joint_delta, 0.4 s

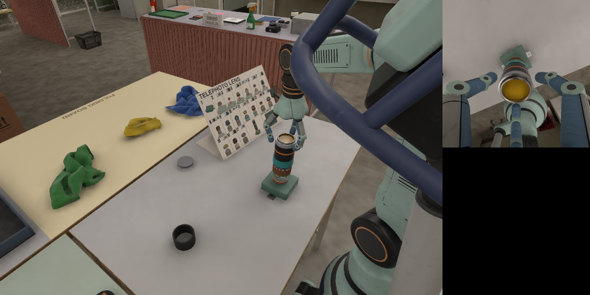R joints 27 -13 113 5 71 119, 288 -136 211, 0 0 -100, -85 -53 0, 74, tips 0 -45 147, 39 22 146, -39 22 146. Torso joints 224. Base. Camera 38 500 701, 49 -62 -62, -80 -60 -4

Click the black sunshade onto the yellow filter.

R451487444490564533501t500500500i500500500m500500500
